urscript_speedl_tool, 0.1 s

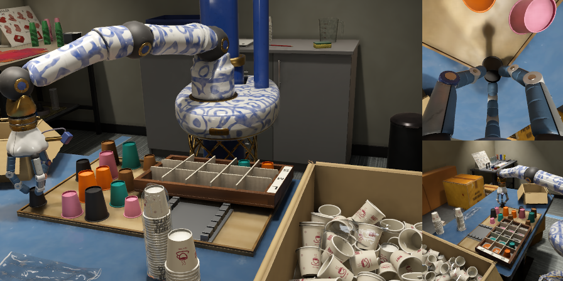R -440 480 1042, 0 100 0, -34 0 -94, 24, tips 0 -20 146, 17 10 147, -17 10 147. Base. Camera 546, -1 34 94, 100 4 0

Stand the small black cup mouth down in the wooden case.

speedl(in_tool([0.048, -0.036, -0.174, -0.01, 0.00, 0.09]), a=5)
rq_move(239)
set_thumb([0.000, 0.000, 0.000])
set_index([0.000, 0.000, 0.000])
set_middle([0.000, 0.000, 0.000])
set_base([0.000, 0.000, 0.00])
